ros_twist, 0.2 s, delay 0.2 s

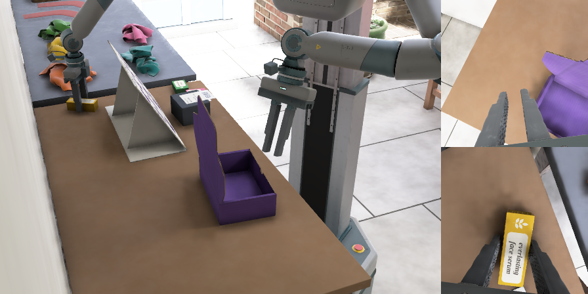R 355 -794 18, 0 0 -100, -91 -42 0, 47. L 563 160 259, 37 -1 -93, -4 -100 0, 22. Base. Camera 1551 719 959, -69 -50 -52, -58 81 -1

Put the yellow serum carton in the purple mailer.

right_twist: {linear: {x: -0.001, y: 0.002, z: 0.003}, angular: {x: -0.01, y: -0.02, z: 0.00}}
right_gripper: {position: 0.041}
left_twist: {linear: {x: 0.000, y: 0.000, z: 0.000}, angular: {x: 0.00, y: 0.00, z: 0.00}}
left_gripper: {position: 0.022}
cmd_vel: {linear: {x: 0.000, y: 0.000}, angular: {z: 0.00}}
